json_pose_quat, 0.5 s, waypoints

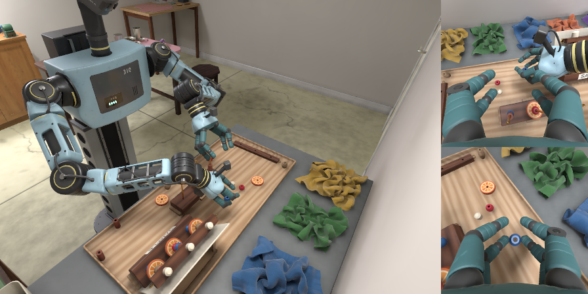R 620 -8 86, 36 56 -75, 84 -54 0, 17, tips 19 -16 131, 19 17 131, -19 19 132, -19 -17 132. L 535 42 199, 72 -15 -68, -20 -98 0, 60, tips 19 38 131, 19 -38 131, -19 -38 131, -19 39 131. Base. Camera 910 -486 736, -45 64 -63, 81 59 2
{"right": {"position": [0.620, -0.008, 0.086], "rotation": [0.169, -0.819, -0.450, -0.313], "gripper": 0.017, "thumb": [0.019, -0.016, 0.131], "index": [0.019, 0.017, 0.131], "middle": [-0.019, 0.019, 0.132], "ring": [-0.019, -0.017, 0.132]}, "left": {"position": [0.535, 0.042, 0.199], "rotation": [0.042, 0.911, -0.093, 0.399], "gripper": 0.060, "thumb": [0.019, 0.038, 0.131], "index": [0.019, -0.038, 0.131], "middle": [-0.019, -0.038, 0.131], "ring": [-0.019, 0.039, 0.131]}, "base": [0.000, 0.000, 0.000]}

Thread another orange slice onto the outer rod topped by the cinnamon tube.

{"right": {"position": [0.535, -0.050, 0.170], "rotation": [0.192, -0.788, -0.503, -0.299], "thumb": [0.019, -0.017, 0.131], "middle": [-0.019, 0.014, 0.130], "ring": [-0.019, -0.013, 0.130]}, "left": {"position": [0.607, 0.129, 0.131], "rotation": [0.059, 0.896, -0.130, 0.421], "gripper": 0.061, "index": [0.019, -0.039, 0.131], "ring": [-0.019, 0.039, 0.130]}}
